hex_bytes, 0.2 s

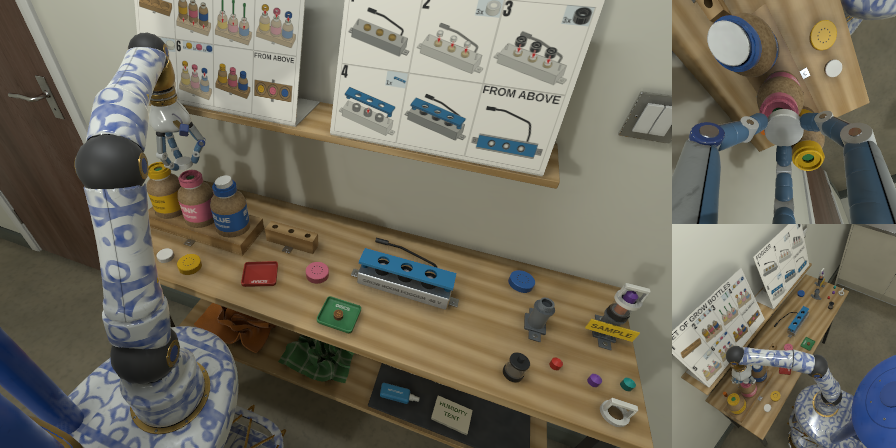R -375 516 825, 1 100 0, -99 1 -15, 36, tips 0 -28 146, 24 14 146, -19 11 146. Base. Camera 747, 0 66 75, 100 0 0

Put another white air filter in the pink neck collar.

7FF7F6812800800800DAB80080080080080080080080C800800800800
